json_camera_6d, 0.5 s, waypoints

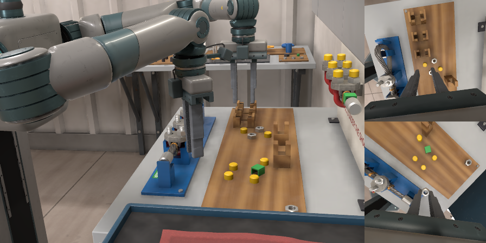R 27 59 896, 6 95 32, 31 28 -91, 23. L 179 -67 1207, 6 94 33, 98 1 -20, 38. Camera 447, -6 -94 -33
{"right": {"position": [0.027, 0.059, 0.896], "rotation": [0.947, -0.158, 0.279, 0.314, 0.281, -0.907], "gripper": 0.023}, "left": {"position": [0.179, -0.067, 1.207], "rotation": [0.190, -0.332, 0.924, 0.980, 0.008, -0.198], "gripper": 0.038}}

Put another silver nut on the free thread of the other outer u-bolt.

{"right": {"position": [-0.033, -0.016, 1.012], "rotation": [0.847, -0.221, 0.483, 0.528, 0.245, -0.813], "gripper": 0.000}, "left": {"position": [0.225, -0.032, 1.220], "rotation": [-0.446, -0.263, 0.856, 0.893, -0.195, 0.405], "gripper": 0.038}}
